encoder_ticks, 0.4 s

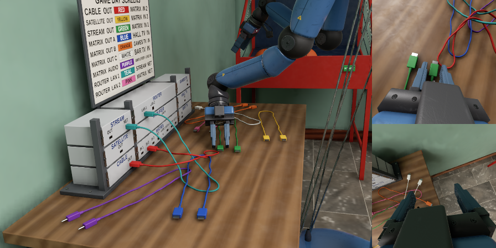R joints 33 0 120 13 -88 -20, 482 -419 253, 57 -10 -82, -17 -99 0, 94. L joints -24 18 51 -32 -97 133, 434 186 21, -17 65 -74, 97 25 0, 32. Torso joints 804. Base. Camera 168 1279 446, 31 -90 -30, -95 -31 -6
2428,2051,3419,2201,1046,1819,94,1775,2250,2633,1684,940,3558,32,804,0,0,2048

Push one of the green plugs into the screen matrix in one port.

2428,2051,3418,2201,1046,1819,94,1775,2250,2631,1685,942,3558,0,804,0,0,2048
